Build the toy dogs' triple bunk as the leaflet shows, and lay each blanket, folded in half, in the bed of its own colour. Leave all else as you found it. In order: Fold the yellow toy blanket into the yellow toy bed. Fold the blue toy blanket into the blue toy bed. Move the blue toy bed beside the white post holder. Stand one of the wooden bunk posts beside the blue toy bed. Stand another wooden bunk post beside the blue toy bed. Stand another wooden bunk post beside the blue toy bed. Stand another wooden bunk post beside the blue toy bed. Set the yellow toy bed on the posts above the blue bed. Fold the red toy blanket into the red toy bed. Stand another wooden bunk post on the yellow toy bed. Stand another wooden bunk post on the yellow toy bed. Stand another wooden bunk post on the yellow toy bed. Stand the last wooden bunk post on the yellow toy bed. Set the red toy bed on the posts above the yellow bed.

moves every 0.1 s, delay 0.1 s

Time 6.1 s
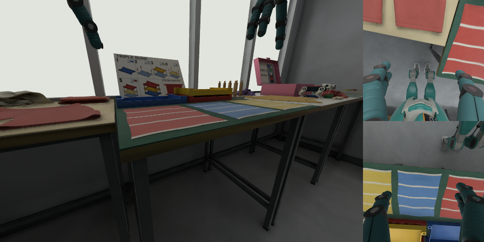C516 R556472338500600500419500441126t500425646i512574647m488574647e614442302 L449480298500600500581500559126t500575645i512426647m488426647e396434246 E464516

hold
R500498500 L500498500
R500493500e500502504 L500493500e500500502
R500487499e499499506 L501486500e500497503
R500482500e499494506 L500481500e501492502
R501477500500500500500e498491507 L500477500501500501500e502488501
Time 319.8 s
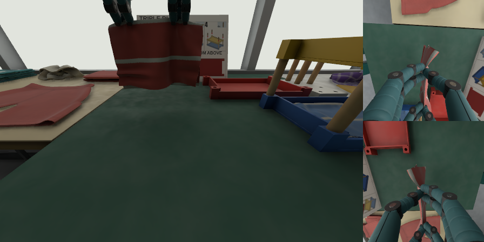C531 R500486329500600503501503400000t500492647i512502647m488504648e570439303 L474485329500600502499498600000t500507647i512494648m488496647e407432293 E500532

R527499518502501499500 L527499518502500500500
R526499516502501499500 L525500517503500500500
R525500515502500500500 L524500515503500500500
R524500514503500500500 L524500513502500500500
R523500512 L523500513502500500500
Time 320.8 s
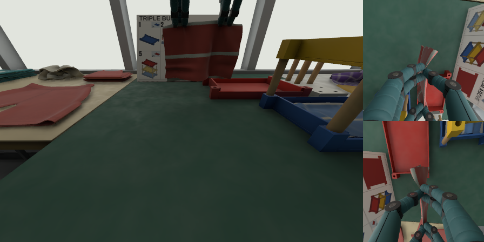C531 R527485345500600510501510400000t500492647i512502647m488504648e588441299 L500484345500600510500490600000t500507647i512494648m488496647e436433301 E500532

hold
hold
hold
hold
hold
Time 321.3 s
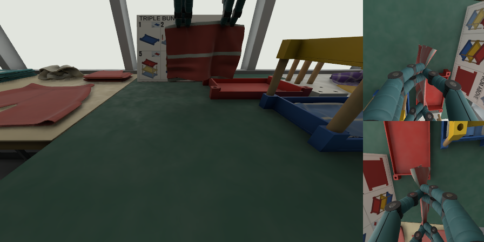C531 R528485345500599511501511401000t500492647i512502647m488504648e589441298 L501484345500599510500490599000t500507647i512494648m488496647e437433301 E500532

hold
hold
hold
hold
hold
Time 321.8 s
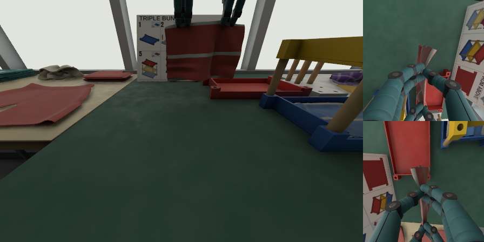C531 R528485345500599511501511401000t500492647i512502647m488504648e589441298 L501484345500599510499490599000t500507647i512494648m488496647e437433301 E500532

hold
hold
hold
hold
hold
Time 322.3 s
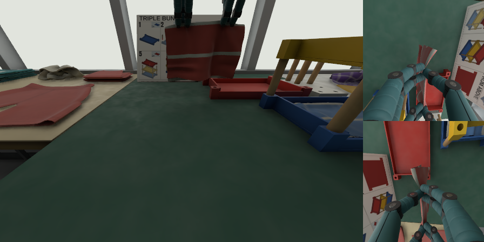C531 R528485345500599511501511401000t500492647i512502647m488504648e589441298 L501484345500599510499490599000t500507647i512494648m488496647e437433301 E500532

hold
hold
hold
hold
hold
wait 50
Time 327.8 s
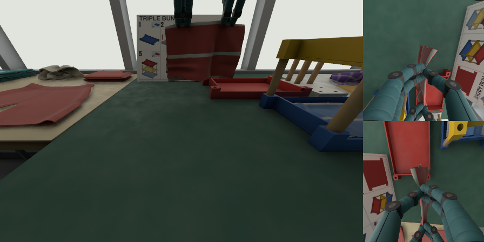C531 R528485345500599511501511401000t500492647i512502647m488504648e589441298 L501484345500599510499490599000t500507647i512494648m488496647e437433301 E500532

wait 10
B500499500
B500496500
B500491500
B500486500
B500481500
B500476500
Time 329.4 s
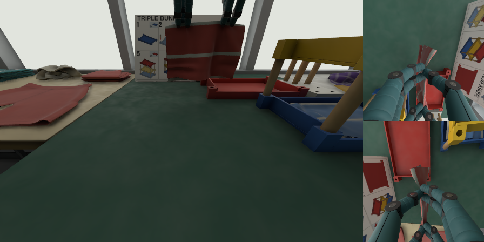C532 R529486345500599511501511401000t500492647i512502647m488504648e590442298 L502485345500599510500490599000t500507647i512494648m488496647e438434301 E500532

B500472501
B500469501
B500467500
B500466500
B500464501
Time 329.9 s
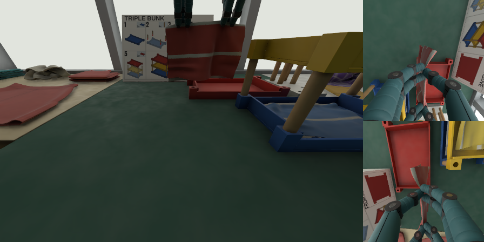C531 R528484343500599511501511401000t500492647i512502647m488504648e589439296 L501483343500599510499490599000t500507647i512494648m488496647e437432298 E500532

B500465501
B499467500
B499469500
B500472500
B500476501
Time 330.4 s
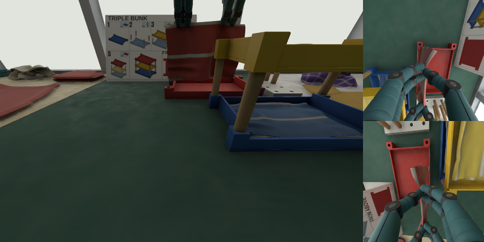C532 R530486342500599511501511401000t500492647i512502647m488504648e591442295 L503486343500599510500490599000t500507647i512494648m488496647e439434298 E500532

B500481501
B500486500
B500491500
hold
hold
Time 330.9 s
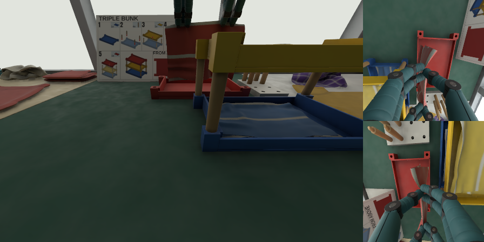C533 R529489344500599511498511401000t500492647i512502647m488504648e588444295 L502488345500599510502490599000t500507647i512494648m488496647e437437303 E500532

hold
hold
hold
hold
L500500500
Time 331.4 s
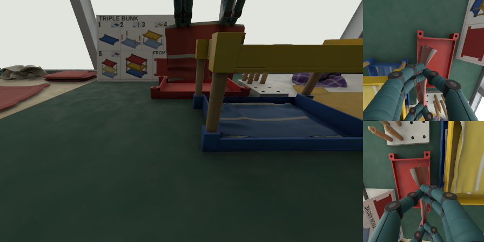C533 R529489344500599511498511401000t500492647i512502647m488504648e588444295 L502488345500599510502490599000t500507647i512494648m488496647e437437303 E500532

hold
hold
hold
hold
hold
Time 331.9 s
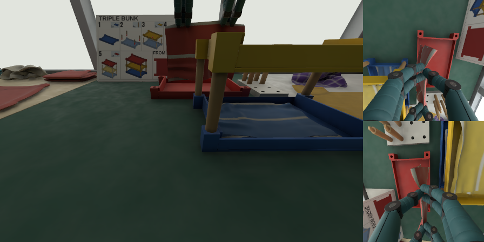C533 R529489344500599511498511401000t500492647i512502647m488504648e588444295 L502488345500599510502490599000t500507647i512494648m488496647e437437303 E500532

hold
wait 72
R499504496499500500500 L498503496499500500500
R497509492498500500500 L496505491498500500500
R497512491497500500500 L496508490497500500500
R498514492496501500500 L497510492497500500500
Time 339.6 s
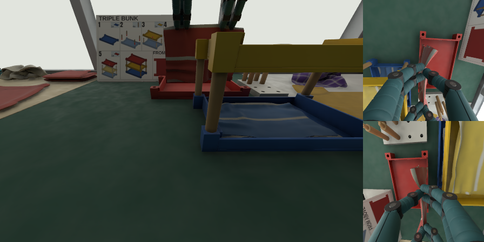C533 R528491342500600509498509400000t500492647i512502647m488504648e589445295 L501490342500600508502492600000t500507647i512494648m488496647e435437303 E500532

R499515494 L498512495497500500500
R500515497499500500500 L499514497
R500515499 L499515498
R500514499 L499514499
R500508499 L500508500
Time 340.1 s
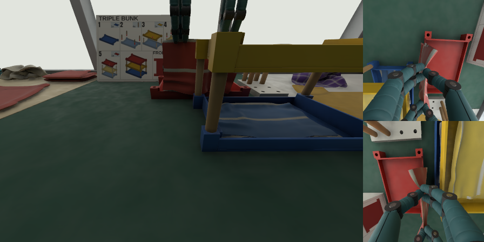C533 R527499339500600505498505400000t500492647i512502647m488504648e589449296 L500497340500600505502495600000t500507647i512494648m488495647e433441304 E500532

hold
hold
hold
hold
hold
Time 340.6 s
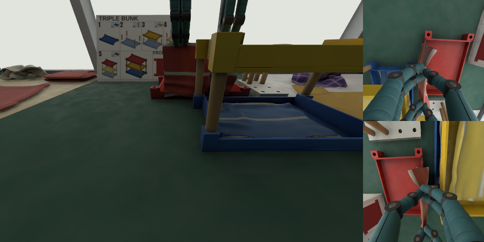C533 R527501339500600505498505400000t500492647i512502647m488504648e590450296 L500498340500600505502495600000t500507647i512494648m488496647e433442304 E500532

R501500500
hold
R501500501
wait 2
L499500500
hold
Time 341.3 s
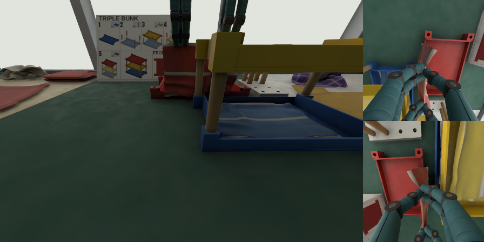C533 R527501339500600505498505400000t500492647i512502647m488504648e590450296 L500498340500600505502495600000t500507647i512494648m488495647e433442304 E500532

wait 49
R501503505 L500503505501500500500
R501506510502500499500 L500506510
R501508512 L500509513502500500500
R501508513502500500500 L500509514503500500500
R502510514503500500500 L500510515503500500500
